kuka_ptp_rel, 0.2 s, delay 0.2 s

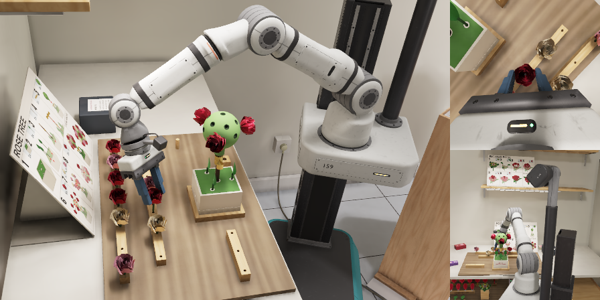R joints 57 54 69 21 71 -134, 468 -487 92, 16 35 -92, 93 -37 2, 43. Torso joints 487. Base. Camera 1344 -228 870, -82 -9 -57, -16 98 8

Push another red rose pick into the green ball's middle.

PTP_REL {A1 -3.33, A2 -2.77, A3 2.51, A4 -7.22, A5 -2.92, A6 6.81}
GRIP(33.6)
